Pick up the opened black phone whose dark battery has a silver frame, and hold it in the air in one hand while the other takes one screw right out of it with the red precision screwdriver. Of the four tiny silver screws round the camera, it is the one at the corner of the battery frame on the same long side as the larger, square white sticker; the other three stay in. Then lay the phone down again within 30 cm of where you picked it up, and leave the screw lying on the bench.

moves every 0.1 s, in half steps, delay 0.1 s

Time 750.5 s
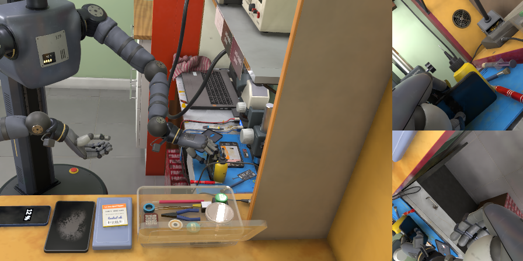C532 R449698532595491531512599493021t515529624i521565625m504565625r487565621l472567609e323686508 L535723548558581490423558525021t516454619i520418627m505419628r489418624l475417609e479682638

Li500490499m500485500r499486498l498490497
Li500492499m500487499r500486498l499492497
Li500494499m500489498l499493497
Li500495499m500490497r500493499
Li501495499r500494499l499497499
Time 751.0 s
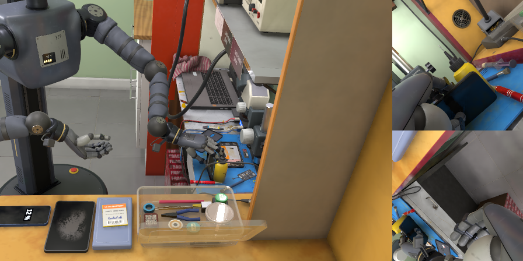C532 R449698532595491531512599493021t515529624i521565625m504565625r487565621l472567609e323686508 L535723548558581490423558525040t516454619i521400626m504397628r488396622l473401604e479682638

Li501495499l499498499
Li500495499l499498499
L498494501i500496499l499497499
L493488502l500499500
L491480502l500499500
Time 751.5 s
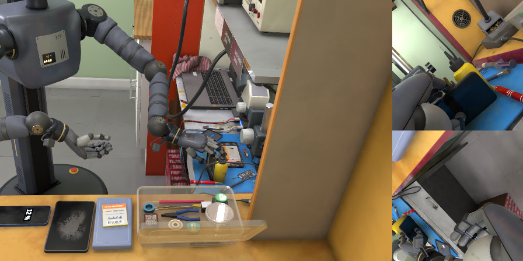C532 R449698532595491531512599493021t515529624i521565625m504565625r487565621l472567609e323686508 L535722548558581490423558525047t516454619i521394624m504390625r488390621l472396602e479682638

L489478501l500499499
L489480501
L487484501
L487492503
L487500503
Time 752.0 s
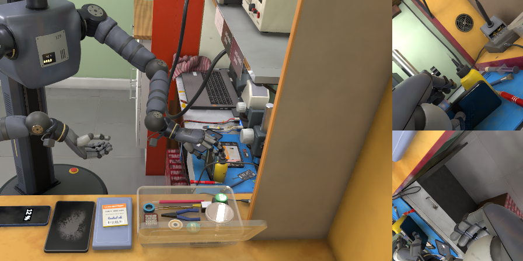C532 R449698532595491531512599493021t515529624i521565625m504565625r487565621l472567609e323686508 L532717548558581490423558525048t516453619i521391623m504390625r488390621l473397603e480681640

L485506502
L485508500
L487508501
L489506501
L494504500e502496499
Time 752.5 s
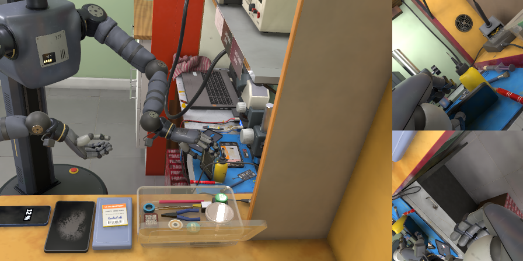C532 R449698532595491531512599493021t515529624i521565625m504565625r487565621l472567609e323686508 L528718549558581490423558525048t516454619i521391623m504390625r488390621l473397603e480682640

hold
hold
hold
L496504501
L491510502
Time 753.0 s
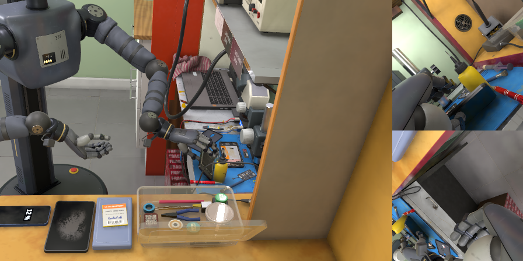C532 R449698532595491531512599493021t515529624i521565625m504565625r487565621l472567609e323686508 L527719549558581490423558525048t516454619i521391623m504390625r488390621l473397603e480681640

L487516501
L487516501
L489516501
L491518502
L493518502
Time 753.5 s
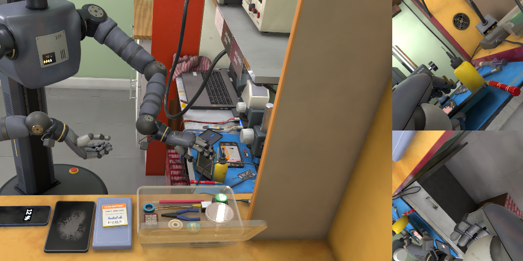C532 R449698532595491531512599493021t515529624i521565625m504565625r487565621l472567609e323686508 L525723549558581490423558525048t516454619i521391623m504390625r488390621l473397603e479684640

L494516500
L496512501
L498510501
hold
hold
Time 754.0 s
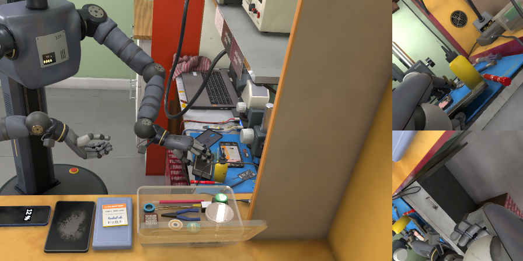C532 R449698532595491531512599493021t515529624i521565625m504565625r487565621l472567609e323686508 L523727549558581490423558525048t516454619i521391623m504390625r488390621l473397603e478686640

hold
L496500501
L492502500
L490504500
L490506500
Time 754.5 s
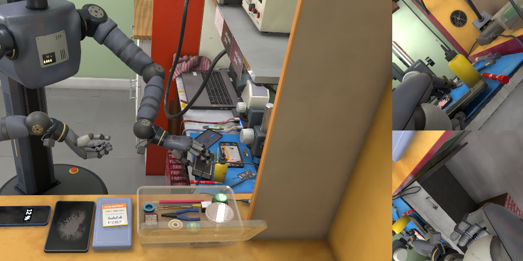C532 R449698532595491531512599493021t515529624i521565625m504565625r487565621l472567609e323686508 L522727549558581490423558525047t516453619i521391623m504390625r488390621l473397603e477686640

L492508500
L492510500
L494510500
L496506501
L496502501
